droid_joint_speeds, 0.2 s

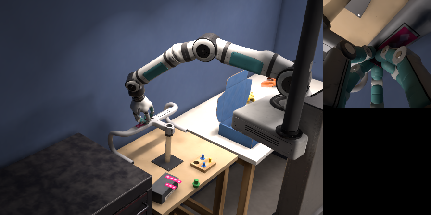R joints -23 74 56 -23 57 48, 704 184 230, 5 -33 -94, 98 -18 11, 15, tips 0 -16 146, 9 -3 145, 8 12 145, -9 12 146, -12 -3 146. Torso joints 970. Base. Camera -636 1321 1251, 65 -60 -47, -66 -75 4

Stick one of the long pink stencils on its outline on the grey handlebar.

[0.01, -0.02, 0.04, -0.01, -0.02, -0.01, 0.77, 0.000, -0.049, -0.001, 0.056, -0.024, 0.004, 0.032, 0.039, -0.002, -0.024, 0.029, 0.000, -0.060, -0.021, -0.002, 0.000, 0.000, 0.000, 0.00]
